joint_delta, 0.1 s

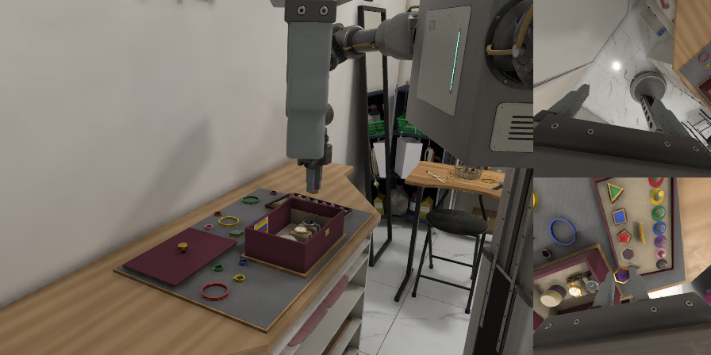R joints 84 64 -120 131 -63 -25 7, 311 -384 116, 0 1 -100, -58 -81 0, 26. L joints -9 136 8 108 -68 41 123, 394 511 493, 0 0 -100, 0 -100 0, 110. Torso joints 875. Base. Camera 408 815 552, 3 -95 -32, -100 -4 2

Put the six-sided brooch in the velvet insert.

R426508498432576471405475 L497500500497501500498500 B500500500
